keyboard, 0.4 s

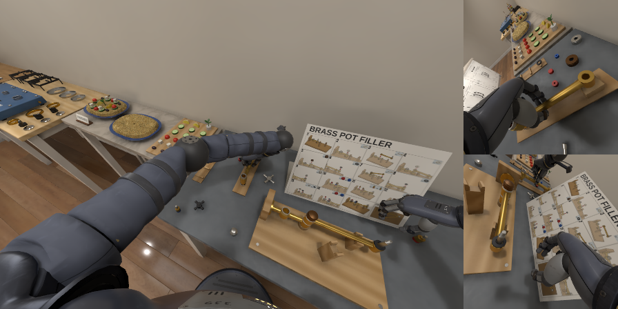R 507 499 173, 0 100 0, -58 0 81, 36, tips 14 21 124, 24 73 126, 6 73 125, -10 40 66, -21 39 59. L 85 553 452, 0 100 0, 91 0 -42, 12, tips 15 -32 124, 23 -60 125, 6 -60 125, -10 -40 62, -21 -40 56. Base. Camera 608, 0 74 68, 100 0 0

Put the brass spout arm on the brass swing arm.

L> r6 x12 ring 0 -1 -3 little 0 -1 -3
